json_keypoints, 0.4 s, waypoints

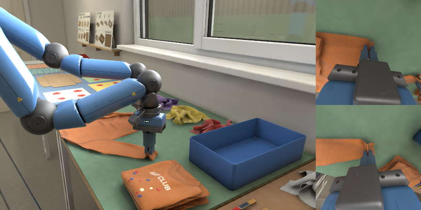R 512 -334 812, -1 0 -100, 64 -77 0, 4. L 623 -94 795, 9 -1 -100, 0 -100 1, 8. Base. Camera 140 -965 1209, 51 80 -32, 84 -54 0
{"right": {"points": [513.1, -334.1, 932.0, 504.6, -325.1, 812.1, 519.8, -343.3, 812.0]}, "left": {"points": [612.7, -93.1, 914.8, 623.5, -107.8, 795.4, 623.5, -80.0, 795.2]}, "base": [0.0, 0.0, 0.000]}

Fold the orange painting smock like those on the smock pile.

{"right": {"points": [513.7, -334.1, 931.7, 505.8, -326.1, 811.7, 519.6, -342.5, 811.7]}, "left": {"points": [613.3, -89.6, 910.6, 623.1, -101.4, 791.0, 623.1, -78.5, 790.9]}, "base": [0.2, -0.2, 0.000]}
